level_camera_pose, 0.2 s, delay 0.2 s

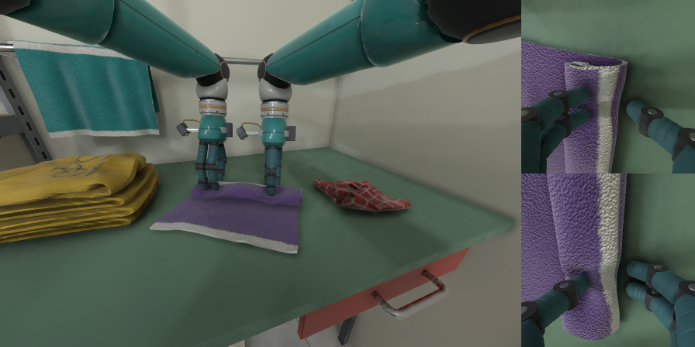R 25 189 356, -2 97 -22, 10 22 97, 35, tips 0 -27 145, 12 26 147, -12 26 147. L -108 186 379, -2 98 -21, 13 21 97, 36, tips 0 27 146, 12 -26 147, -12 -26 147. Base. Head 0 24. Camera 1073, 0 41 91, 100 0 0
R506547339498597478510522597035t500500500i500500500m500500500 L473546345498598479513521597036t500500500i500500500m500500500 B500500500 E500500

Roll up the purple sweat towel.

L473548344499598482513518598035i500501500m500501499
